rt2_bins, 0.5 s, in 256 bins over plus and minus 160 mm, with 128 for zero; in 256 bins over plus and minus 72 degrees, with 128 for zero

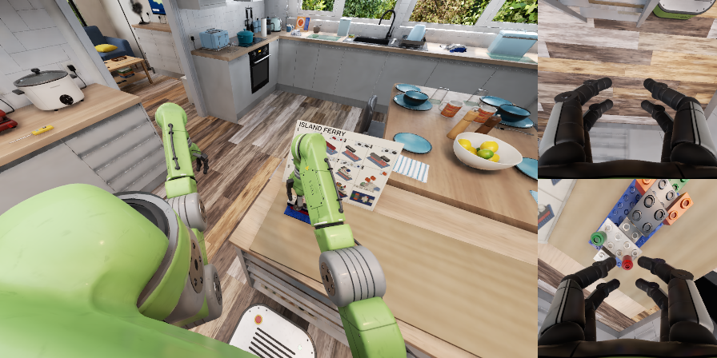R 495 123 119, 0 0 -100, -68 -74 0, 29, tips 18 -22 147, 18 22 147, -18 20 146, -18 -20 147. L 405 529 146, 0 0 -100, -100 -4 0, 43, tips 18 30 146, 18 -29 146, -18 -30 146, -18 30 147. Base. Camera 103 39 681, 59 31 -75, 46 -89 0

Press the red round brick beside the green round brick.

0 128 127 136 128 128 128 201 128 128 128 128 128 128 128 129 128 128 128 128 128 128 128 128 128 128 167 128 128 128 128 128 128 128 128 128 128 128 128 128 128 128
